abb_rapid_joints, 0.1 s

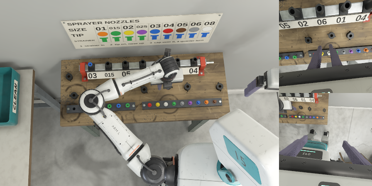R joints 152 22 -96 80 -34 115 -112, 300 -100 494, 0 0 -100, 0 -100 0, 128. L joints 98 50 -96 114 95 -88 73, 412 207 110, 0 1 -100, 16 -99 -1, 26. Torso joints 386. Base. Camera 46 279 1399, 25 2 -97, 6 -100 -1
T_ROB_R: MoveAbsJ [151.9,22.3,-95.7,79.5,-33.7,115.4,-112.1], vmax, fine, tool0;
T_ROB_R: g_MoveTo 128.0;
T_ROB_L: MoveAbsJ [98.1,50.0,-96.2,114.2,94.7,-88.2,73.2], vmax, fine, tool0;
T_ROB_L: g_MoveTo 26.3;
Set_torso [385.8];
Set_base [0.0,0.0,0.0];

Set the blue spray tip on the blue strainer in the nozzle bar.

T_ROB_R: MoveAbsJ [151.9,22.3,-95.7,79.6,-33.7,115.4,-112.1], vmax, fine, tool0;
T_ROB_L: MoveAbsJ [96.2,41.7,-95.6,114.8,94.1,-87.1,82.4], vmax, fine, tool0;
